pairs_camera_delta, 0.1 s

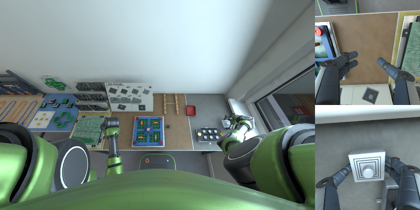R 639 175 976, 0 50 87, 3 87 -50, 63, tips 0 -39 145, 12 41 146, -12 41 146. L -352 214 843, 0 50 87, -99 -13 7, 44, tips 0 31 145, 12 -30 147, -12 -30 146. Base. Head 0 60. Camera 1815, 0 -50 -87

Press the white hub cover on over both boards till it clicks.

R: position x=+0 y=+0 z=+0 grip=-16 thumb thumb_x=+0 thumb_y=+41 thumb_z=-15 index index_x=+0 index_y=-34 index_z=-8 middle middle_x=+0 middle_y=-35 middle_z=-9 | L: grip=+1 thumb thumb_x=+0 thumb_y=-1 thumb_z=+0 index index_x=+0 index_y=+0 index_z=+0 middle middle_x=+0 middle_y=+0 middle_z=+0 | base forward=+0 left=+0 turn_left=+0.0 | head pan=-0.1 tilt=+0.0
